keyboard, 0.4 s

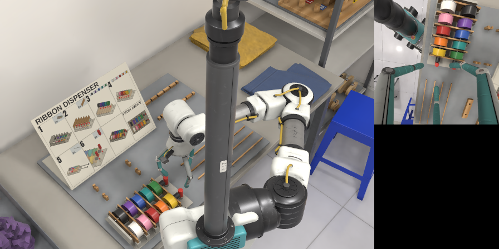R -29 1289 915, -1 100 0, -43 0 90, 79, tips 0 -46 199, 40 23 199, -40 23 199. Base. Camera 1449, 0 75 66, 100 0 0

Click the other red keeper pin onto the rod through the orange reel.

> r8
